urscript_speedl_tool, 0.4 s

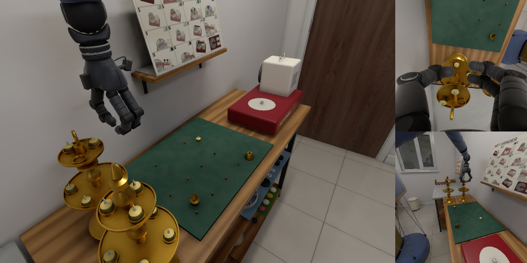R -220 298 465, 0 100 -2, 83 -1 -56, 26, tips 0 -25 159, 15 24 161, -15 24 161. Base. Camera 1373, -3 57 82, 100 5 0

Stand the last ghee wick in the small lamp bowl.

speedl(in_tool([0.222, 0.031, 0.131, 0.01, -0.08, 1.10]), a=5)
rq_move(211)
set_thumb([0.000, 0.000, 0.000])
set_index([0.000, 0.000, 0.000])
set_middle([0.000, 0.000, 0.000])
set_base([0.000, 0.000, 0.000])
